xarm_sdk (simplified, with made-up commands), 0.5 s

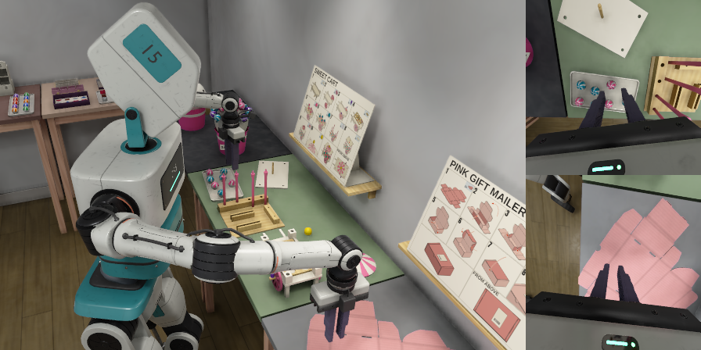R 583 -224 108, 0 0 -100, 89 45 0, 20. L 205 568 111, 0 -1 -100, 61 -79 0, 38. Base. Camera 481 -1050 1054, -8 85 -52, 99 10 1
right.set_servo_cartesian([583.0, -224.3, 108.3, 179.7, -0.2, 116.9])
right.set_gripper_position(133)
left.set_servo_cartesian([204.8, 567.9, 110.8, 179.7, 0.3, 37.4])
left.set_gripper_position(256)
base.move(0.0, 0.0, 0.0)

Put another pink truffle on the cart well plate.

right.set_servo_cartesian([583.0, -224.4, 107.9, 179.8, -0.2, 116.9])
left.set_servo_cartesian([201.7, 572.8, 59.7, 180.0, 0.0, 37.6])
base.move(-0.1, 0.0, 0.0)
